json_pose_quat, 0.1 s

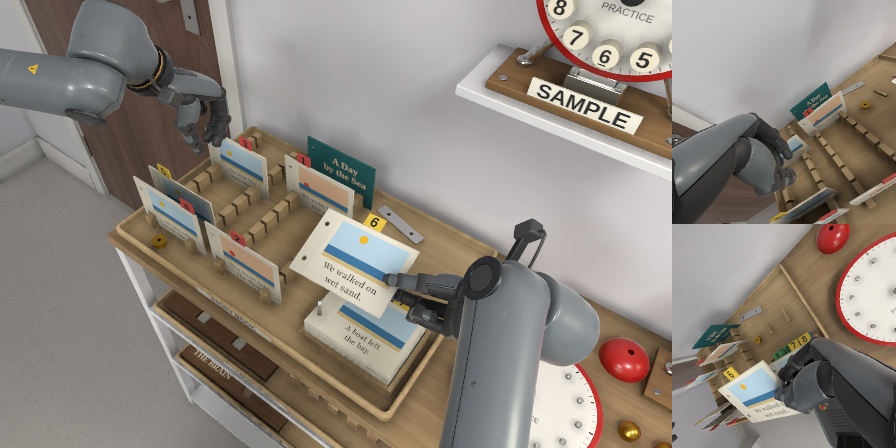R 601 -146 169, -23 95 -21, 43 -9 -90, 0, tips 16 41 123, 24 55 124, 6 54 124, -14 43 56. L 579 210 215, -7 -1 -100, -99 -12 7, 12, tips 16 -33 124, 25 -62 125, 6 -61 125, -13 -40 66. Base. Camera 252 -340 727, 50 43 -75, 67 -74 2
{"right": {"position": [0.601, -0.146, 0.169], "rotation": [0.627, -0.736, -0.250, -0.053], "gripper": 0.000, "thumb": [0.016, 0.041, 0.123], "index": [0.024, 0.055, 0.124], "middle": [0.006, 0.054, 0.124], "ring": [-0.014, 0.043, 0.056]}, "left": {"position": [0.579, 0.210, 0.215], "rotation": [0.026, 0.747, -0.664, -0.023], "gripper": 0.012, "thumb": [0.016, -0.033, 0.124], "index": [0.025, -0.062, 0.125], "middle": [0.006, -0.061, 0.125], "ring": [-0.013, -0.040, 0.066]}, "base": [0.000, 0.000, 0.000]}

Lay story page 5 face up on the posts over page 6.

{"right": {"position": [0.597, -0.163, 0.157], "rotation": [0.628, -0.752, -0.201, 0.003], "thumb": [0.022, 0.071, 0.107], "index": [0.023, 0.038, 0.117], "middle": [0.006, 0.040, 0.117], "ring": [-0.013, 0.043, 0.056]}, "left": {"position": [0.561, 0.255, 0.200], "rotation": [-0.006, 0.748, -0.664, 0.006], "middle": [0.006, -0.061, 0.124], "ring": [-0.013, -0.040, 0.067]}}
